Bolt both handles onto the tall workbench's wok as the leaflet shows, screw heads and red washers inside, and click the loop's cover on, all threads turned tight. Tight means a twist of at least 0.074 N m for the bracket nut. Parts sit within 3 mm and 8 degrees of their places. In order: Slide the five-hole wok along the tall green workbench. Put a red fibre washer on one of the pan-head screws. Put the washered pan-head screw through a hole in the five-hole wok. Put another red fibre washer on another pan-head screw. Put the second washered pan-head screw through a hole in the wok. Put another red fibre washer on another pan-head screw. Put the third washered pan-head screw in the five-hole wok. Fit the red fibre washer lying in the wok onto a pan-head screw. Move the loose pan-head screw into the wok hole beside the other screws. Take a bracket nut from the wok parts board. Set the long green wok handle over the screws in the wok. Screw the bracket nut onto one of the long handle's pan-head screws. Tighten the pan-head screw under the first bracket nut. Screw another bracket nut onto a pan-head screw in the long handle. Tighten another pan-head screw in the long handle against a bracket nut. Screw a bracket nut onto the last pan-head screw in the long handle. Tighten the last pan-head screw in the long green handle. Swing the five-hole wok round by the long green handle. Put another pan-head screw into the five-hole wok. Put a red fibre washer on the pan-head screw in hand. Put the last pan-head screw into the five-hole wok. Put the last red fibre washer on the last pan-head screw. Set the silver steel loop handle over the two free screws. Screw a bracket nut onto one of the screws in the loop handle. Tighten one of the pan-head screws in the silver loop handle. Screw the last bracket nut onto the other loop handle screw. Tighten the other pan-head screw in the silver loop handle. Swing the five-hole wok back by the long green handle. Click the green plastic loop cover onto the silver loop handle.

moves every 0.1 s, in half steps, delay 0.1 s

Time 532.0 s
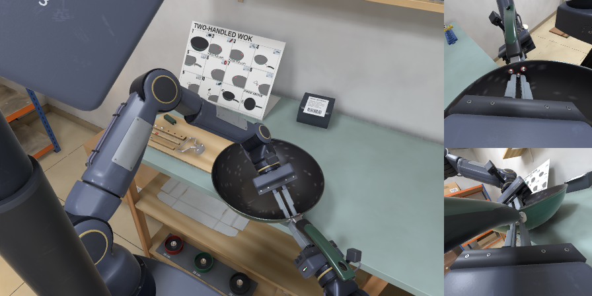C542 R542670367456493589585529545007e595628257 L542669370540554426409535476008e459591397

hold
L497500496498500500505
hold
hold
hold
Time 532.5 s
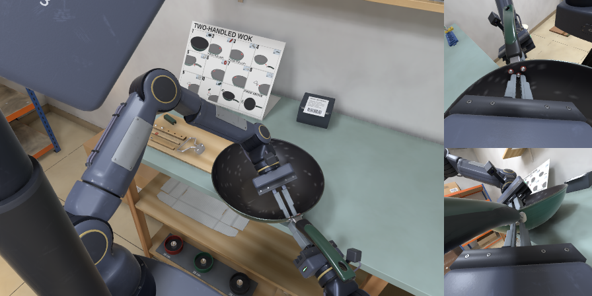C542 R542670367456493589585529545007e595628257 L542669370540553425409535476008e458591397

L496500499497498507500
L494498501486486537500
L492498501472472572496
L492496499463464590500
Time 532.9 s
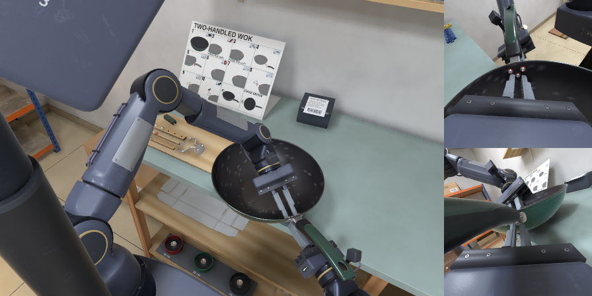C542 R542670367456493589585529545007e595628257 L542669370537554424407525472013e460590396

L492498499465464588500
L494498499478476557500
L496498499492490524500
hold
